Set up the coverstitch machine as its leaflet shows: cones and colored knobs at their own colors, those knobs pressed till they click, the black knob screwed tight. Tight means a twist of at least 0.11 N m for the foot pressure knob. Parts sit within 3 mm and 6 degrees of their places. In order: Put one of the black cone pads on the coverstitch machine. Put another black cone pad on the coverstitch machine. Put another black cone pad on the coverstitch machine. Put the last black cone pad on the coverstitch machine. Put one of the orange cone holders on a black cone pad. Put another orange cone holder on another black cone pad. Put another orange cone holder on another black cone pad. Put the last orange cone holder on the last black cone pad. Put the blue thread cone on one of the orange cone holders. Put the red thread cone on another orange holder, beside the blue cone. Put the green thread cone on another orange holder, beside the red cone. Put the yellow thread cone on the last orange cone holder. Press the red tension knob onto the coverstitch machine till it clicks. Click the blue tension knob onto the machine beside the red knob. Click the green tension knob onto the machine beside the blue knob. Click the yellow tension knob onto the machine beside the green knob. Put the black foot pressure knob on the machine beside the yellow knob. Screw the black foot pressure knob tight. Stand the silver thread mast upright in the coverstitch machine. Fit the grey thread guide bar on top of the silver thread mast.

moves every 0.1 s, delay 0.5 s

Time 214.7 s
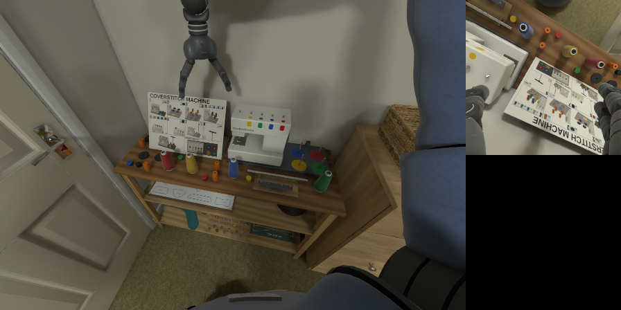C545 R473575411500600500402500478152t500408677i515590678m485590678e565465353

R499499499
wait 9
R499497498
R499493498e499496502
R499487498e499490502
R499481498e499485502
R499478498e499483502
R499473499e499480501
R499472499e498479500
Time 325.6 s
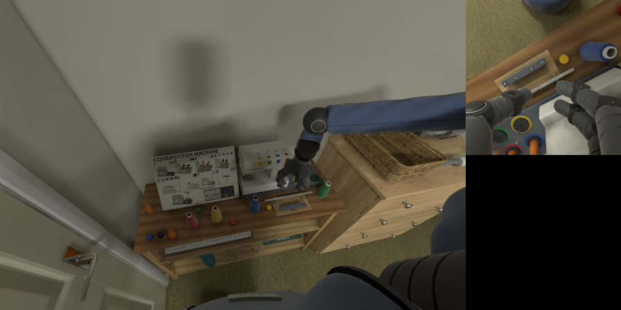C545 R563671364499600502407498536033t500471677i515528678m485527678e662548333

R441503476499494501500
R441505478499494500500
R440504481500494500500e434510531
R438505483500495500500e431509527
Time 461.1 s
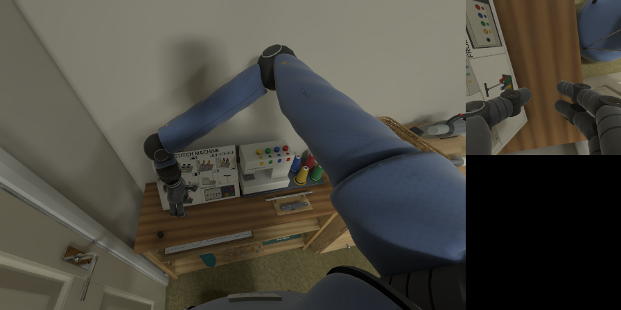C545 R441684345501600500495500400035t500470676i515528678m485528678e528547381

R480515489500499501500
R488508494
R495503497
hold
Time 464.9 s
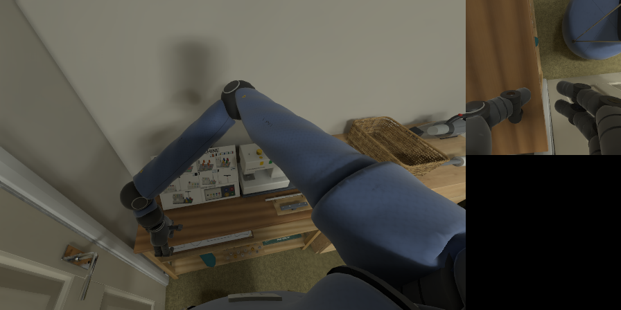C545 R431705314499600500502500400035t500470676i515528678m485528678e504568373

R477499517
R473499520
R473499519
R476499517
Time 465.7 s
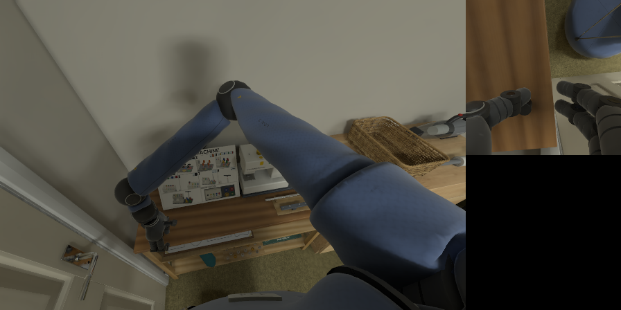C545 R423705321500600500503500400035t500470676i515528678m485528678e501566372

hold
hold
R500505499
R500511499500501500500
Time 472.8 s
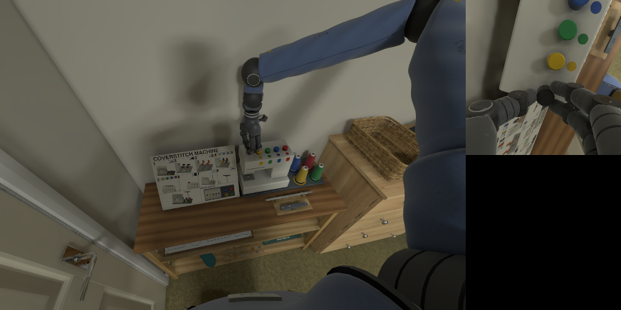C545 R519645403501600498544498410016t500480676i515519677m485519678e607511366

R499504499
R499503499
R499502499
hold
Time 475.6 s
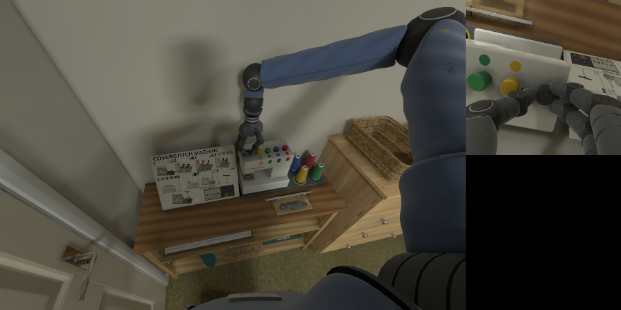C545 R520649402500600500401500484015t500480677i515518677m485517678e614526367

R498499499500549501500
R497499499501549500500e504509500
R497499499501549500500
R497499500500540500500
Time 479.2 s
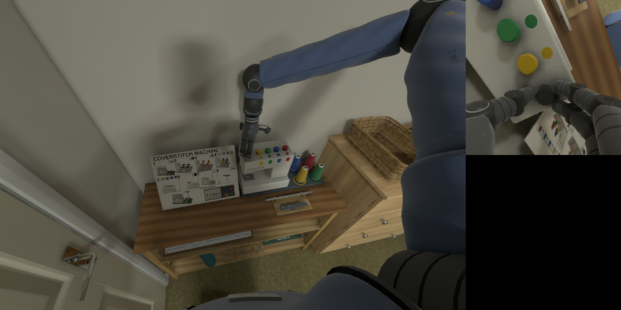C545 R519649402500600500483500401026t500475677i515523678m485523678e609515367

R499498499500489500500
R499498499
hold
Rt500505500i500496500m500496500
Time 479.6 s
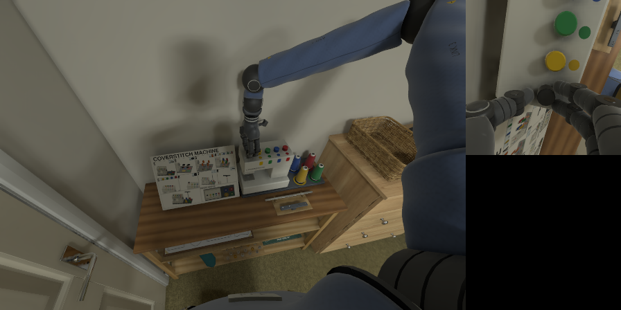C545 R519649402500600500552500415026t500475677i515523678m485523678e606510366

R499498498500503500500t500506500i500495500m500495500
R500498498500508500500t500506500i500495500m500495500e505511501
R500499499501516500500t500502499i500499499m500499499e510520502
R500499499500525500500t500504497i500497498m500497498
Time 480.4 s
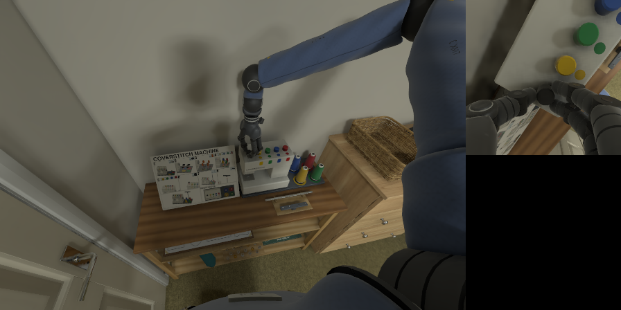C545 R519649402500600500562500422018t500479677i515521679m485520678e607511366

R500498498500548500500e505510500
R500498498500546500500m500493498
R500498498500544500500e501503500
R500498497500545500500
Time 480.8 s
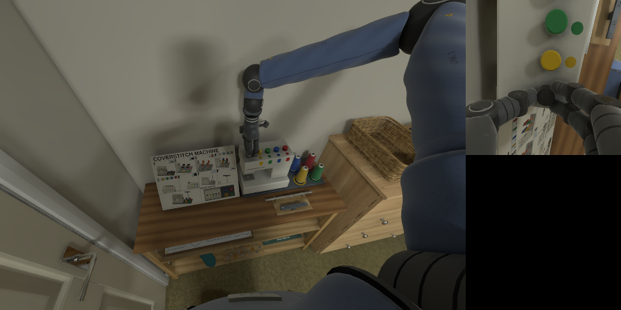C545 R519649402500600500517500401016t500481676i515520678m485519678e611518367

R500498497500547500500e504507500
R500499497500549500500
R499498497500549500500e503510501
R499498497500549500500
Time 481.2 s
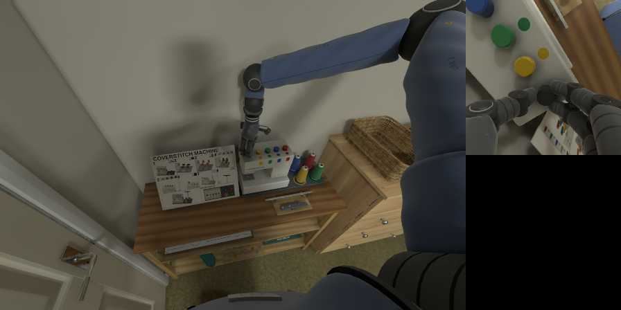C545 R520649402500600500441500419016t500480676i515519678m485518678e613521367

R499499497500549501500e504511500
R498498497500549501500
R498498497500549500500e502510501
R498498497499549500500
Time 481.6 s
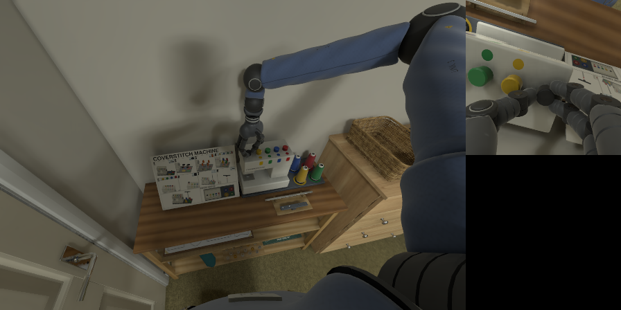C545 R520649402500600500403500476016t500480676i515519678m485518678e614525367

R497498497500549500500e502510501
R497498497500549500500
R497498498500549501500e503510500
R498499498500538501500
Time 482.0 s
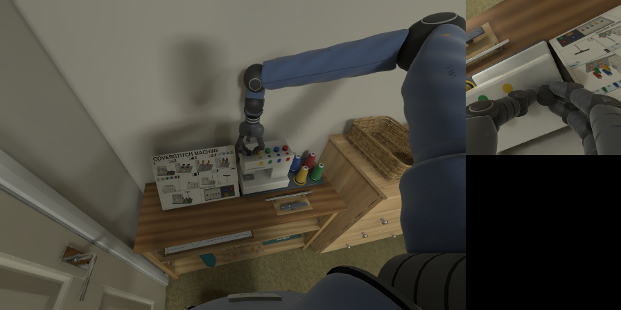C545 R520649401500600501408500539016t500480676i515519678m485518678e615528367

R498498498500519500500
hold
hold
R499498499500500500500
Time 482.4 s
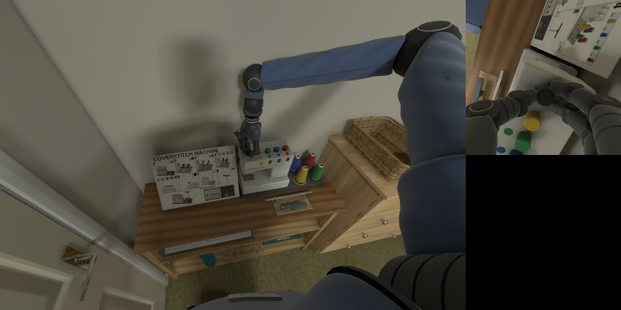C545 R520650401500600500466500594016t500480676i515519678m485519678e616532367

hold
hold
hold
hold
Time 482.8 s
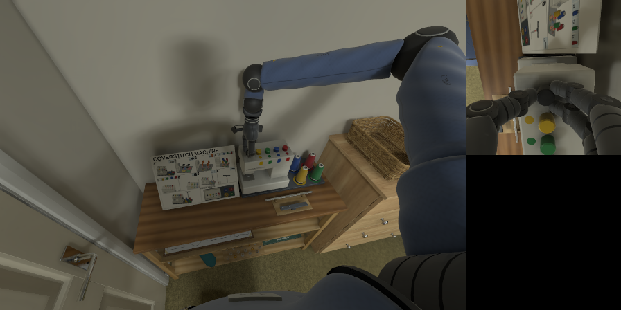C545 R519650401500600500492500600016t500481676i515519678m485519678e616533367

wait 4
R499498498500498500500t500504499i500497499m500497499e499498500
R498498498501494500500t500499500i500501500m500501500e499490499
R499498498501485500500t500498500i500501500m500502500e496485499
R499498498500475500500t500497500i500503500m500503500
R499498499500464500500t500497500i500503500m500503500e499491499
R500499499500455500500i500502500
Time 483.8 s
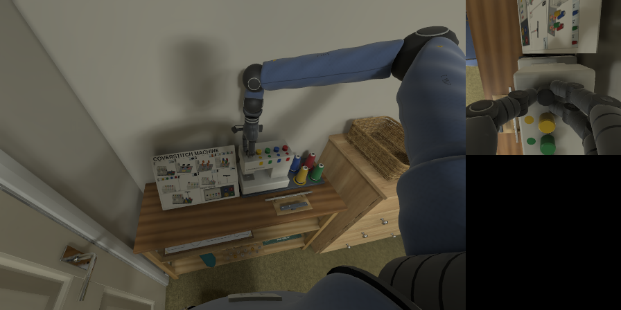C545 R519650401500600500491500600016t500481676i515519678m485519678e616533368

R501499500500451500500e498492499
R501499500500451500500t500499500
R500498500500452500500
R499498500501454500500t500499500e496492500
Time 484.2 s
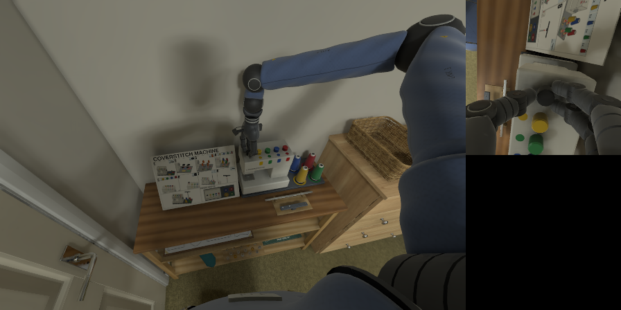C545 R519649401500600500464500593022t500478677i515522678m485522678e615528367

R499498500501455499500
R499498500500455499500e499500501
R499499500500453500500
R500499500500451500500e498497500
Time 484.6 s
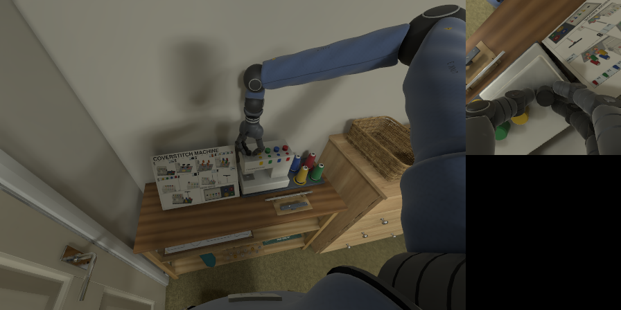C545 R520649401500600500408500539025t500476677i515523678m485523678e614523367

R499499500500451500500
R499498500500451500500e494491500
R498498499501451500500
R498498499501451500500e493490500
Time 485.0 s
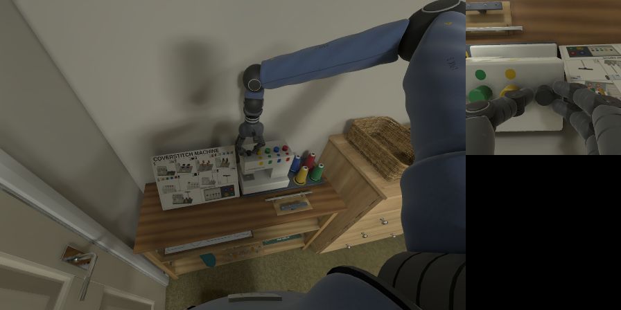C545 R520649402500600500402500481025t500476676i515523678m485523678e613521367

R498499499500450500500
R498498500500450500500
R498499498501451500500e492491500
R498498498501451500500
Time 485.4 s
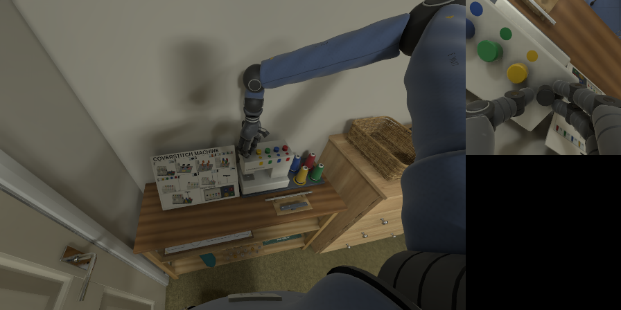C545 R520649402500600500440500420025t500475677i515523678m485523678e611518367

R498497498500451500500
R498498498500462500500e494492500
R499499499501481500500
hold
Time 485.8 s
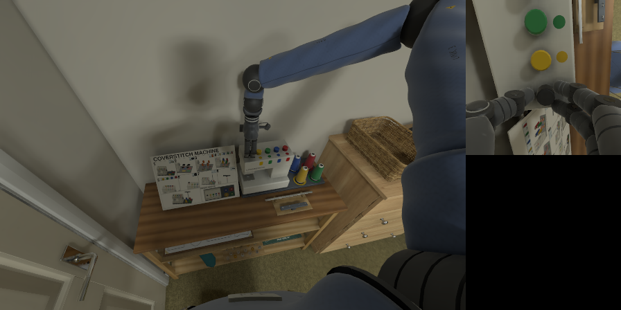C545 R519650402500600500519500402025t500475677i515523678m485523678e608512366

R499499499500500500500
hold
hold
R499498498500503500500t500505500i500495500m500495500e503508501
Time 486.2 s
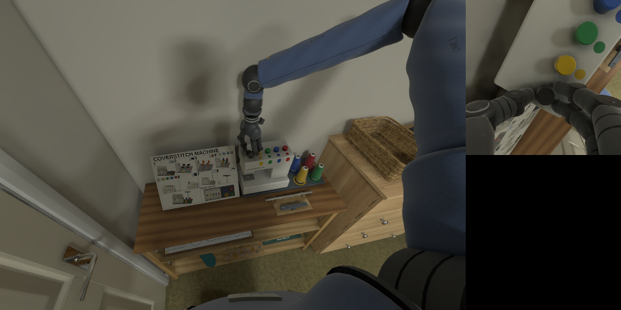C545 R519650402500600500566500425025t500475677i515523678m485523678e605508366

R499498498500507500500e507515502
R500499499500516500500t500505500i500494500m500495500e511521502
R500499500500525500500t500501499i500498499m500499499
R500499499500536500500t500504498i500496498m500497498
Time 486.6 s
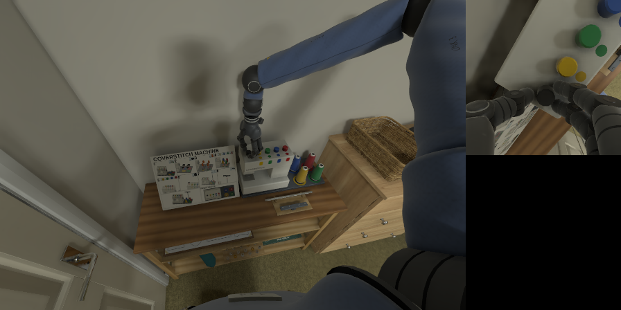C545 R519650402500600500566500425025t500475677i515523678m485523678e605508366

R500498499500545500500t500507496i500495497m500494497
R500498498500549500500t500508496i500494497m500492497e506513501
R500498498500549500500t500508497i500494498
R500498498500549500500t500508497e504511501
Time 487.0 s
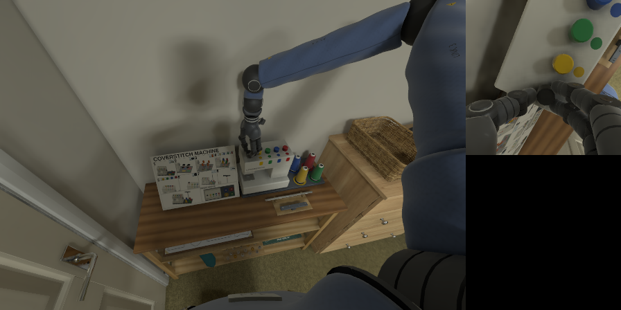C545 R519650402500600500552500415018t500479677i515520679m485520679e608512367

R500498498500549500500i500494498
R499497498500549500500e503511501
R499498497500547500500e501503500
R499498497500545500500
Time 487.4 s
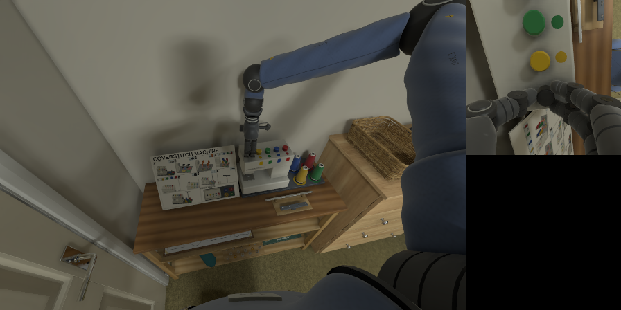C545 R520650402500600500480500402016t500480675i515519677m485519677e611519367

R499497497500545500500e504507500
R499498498500546500500
R499498498500548500500e506510500
R499498497500549501500
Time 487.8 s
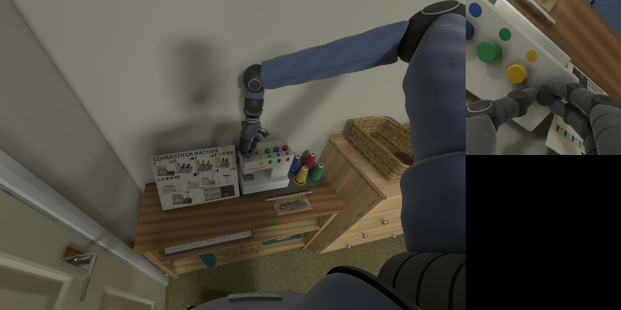C545 R520650402500600500426500433016t500480675i515519677m485519677e613522367

R499498497500549500500e505510500
R498498497500549500500
R498498497500549500500e504509500
R498498498500549501500
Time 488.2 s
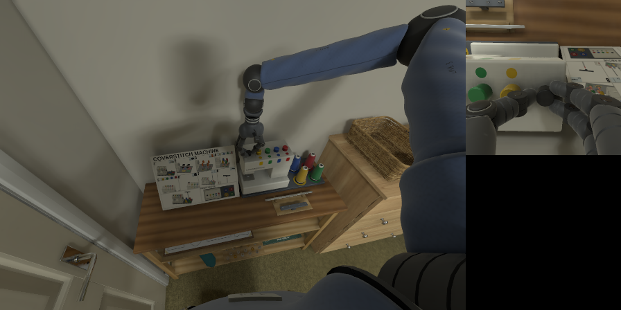C545 R520650401500600500400500494016t500480676i515518677m485519677e613524367

R498498498500549500500e502511501
R498498498500549500500
R498498498500538500500e503506500
R499498498500519500500
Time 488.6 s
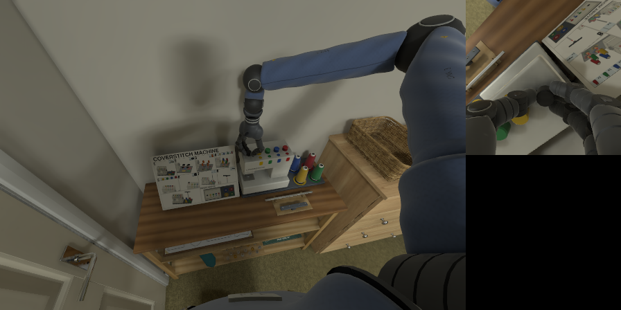C545 R520650401500600500428500569016t500480675i515518677m485519677e615529367

hold
Rt500507498i500496499
R499497498t500505499i500497499m500495499
R499497498500499500500t500502499i500498499m500497499
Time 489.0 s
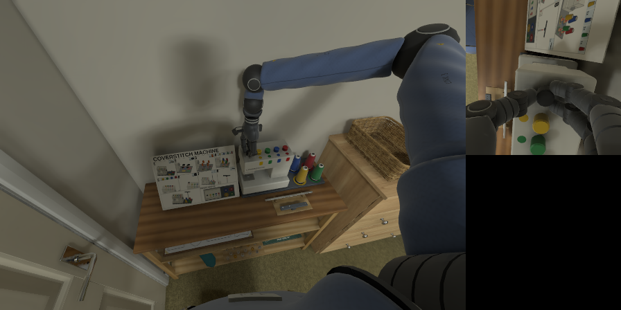C545 R519650401500600500486500599016t500480675i515518677m485519677e616532367

R499497498500497500500t500500499i500499500m500499500e501495499
R499497498500490500500t500499500i500501500m500501500e497485499
R500497498500481500500t500498500i500502500m500502500e496484499
R500497499500470500500i500501499
R500499499500459500500e499493499
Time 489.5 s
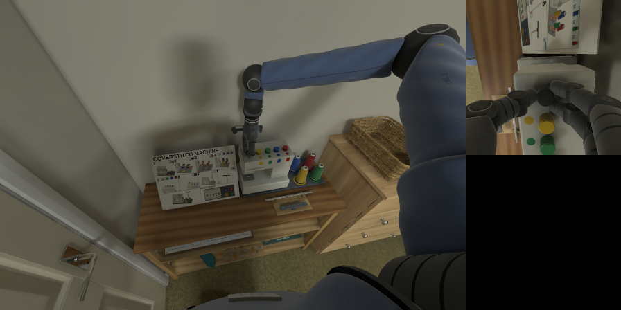C545 R519650401500600500491500600016t500480676i515519678m485520678e616532367

R500499500500453500500m500500499
R500498500500451500500e498492499
R500499500501451500500
R499498500501452500500
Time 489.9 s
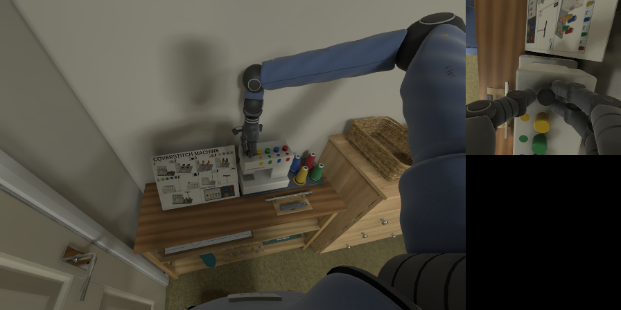C545 R520650401500600500471500596021t500478676i515522678m485522678e615527367

R499498500500454500500
R499498500500455500500
R499499500500454500500
R499499500500452499500
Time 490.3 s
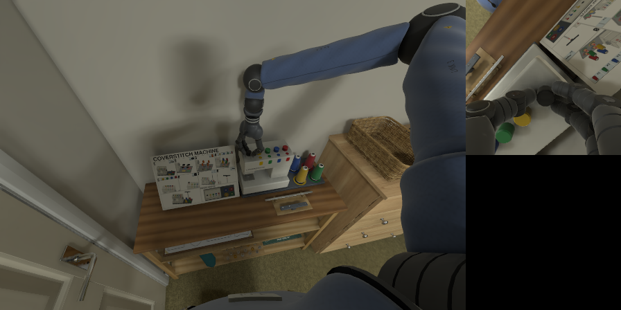C545 R520649401500600500416500555021t500478676i515521677m485522677e613523367

R499498500501451499500t500501499e495491500
R499498500501451500500
R498498499500451500500t500501500e494490500
R499499499500451500500
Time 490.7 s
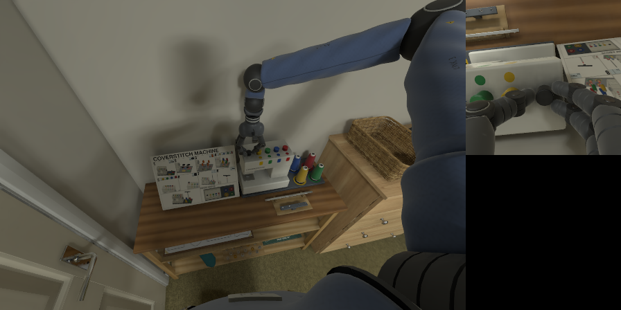C545 R520649402500600500402499480022t500477676i515521677m485522677e613520367

R498498500500451500500e494490500
R498499499500451500500
R497498499501450500500e491489500
R497498498501450500500
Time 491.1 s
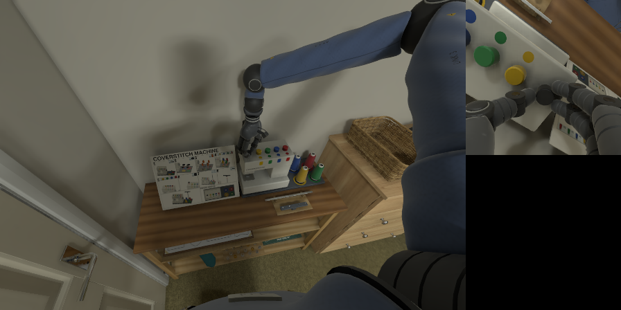C545 R520649402500600500440500420021t500478675i515521677m485522677e610516367

R498498498500451500500
R499498498500455500500e493490499
R499498499501471500500
hold
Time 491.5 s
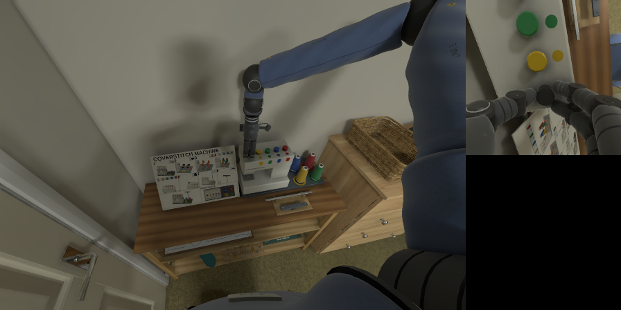C545 R519650402500600500500500400021t500478676i515521677m485522677e608513366

R499499499500499500500
hold
Rt500502501i500498501m500498501
R499499499500503500500i500497501m500497501e503509502
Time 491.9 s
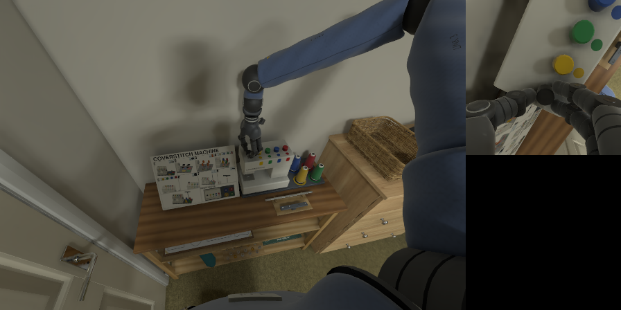C545 R519649402500600500565500424021t500478676i515522677m485522677e604506366

R500499499500507500500t500503501i500501501m500496501e509516502
R501499499500516500500t500499500i500499500m500499500e511523503
R500499499500525500500t500504498i500496498m500497498
R500500499500536500500t500508496i500493497m500494497
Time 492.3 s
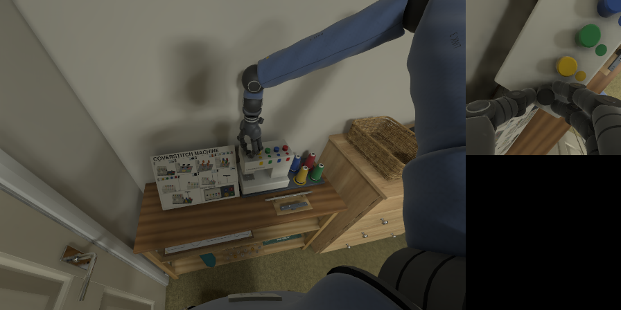C545 R519649402500600500566500425021t500478676i515522677m485522677e604506366

R500499499500545500500t500511496i500492497m500492497e506513501
R500498498500548500500
R500498498500549500500t500509497
R500499498500549500500e505512501
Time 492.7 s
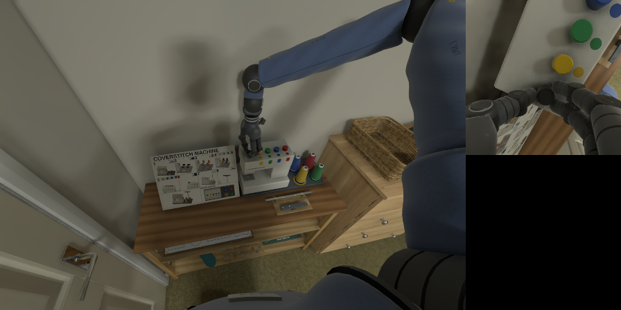C545 R519650402500600500547500412019t500479676i515520678m485521678e608513367

R500498498500549500500i500494499
R500498497500549500500
R500499497500547500500e504512501
R500499497500545500500e502503500
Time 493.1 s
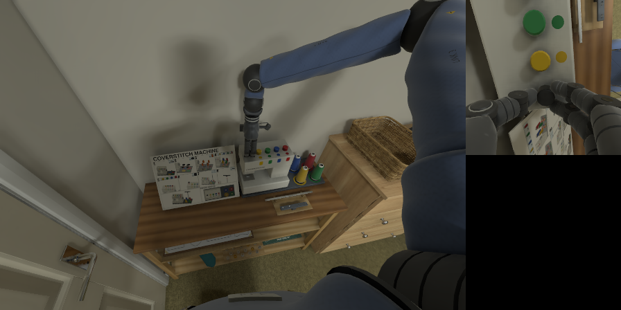C545 R520649402500600500490500401016t500481676i515519677m485520678e610516367

R499498497500544500500e501501500
R499498497500546500500
R499499498500548500500e503510501
R499499498500549500500
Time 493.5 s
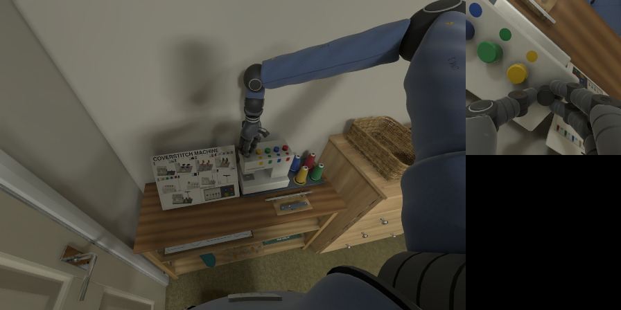C545 R520649402500600500426500433016t500481676i515519678m485520678e613521367

R498498497500549500500e503511501
R498499497500549501500
R498499498500549501500e504511500
R498498498500549500500
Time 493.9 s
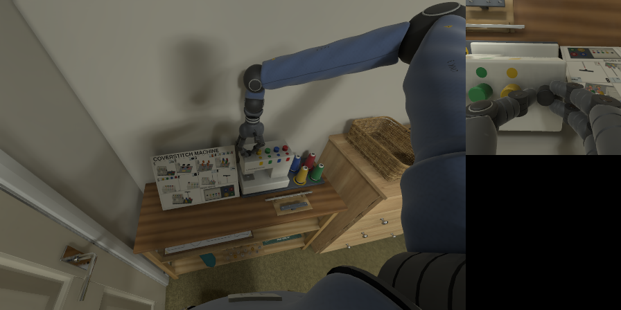C545 R520650401500600500400500503016t500481676i515519678m485519678e614524367

R498498498500550500500e501509501
R498499498500550500500
R498499498500538500500
R499498499500519500500
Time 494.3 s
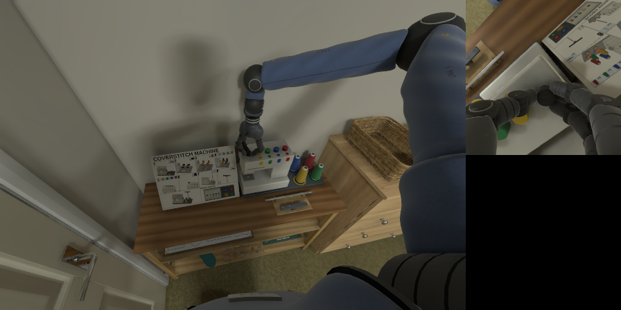C545 R520650401500600500427500569016t500481676i515519678m485519678e615528367

hold
Rt500508497i500496498m500494498
Rt500506498m500495499
R499499498500498500500t500503499i500498499m500498499e499497500
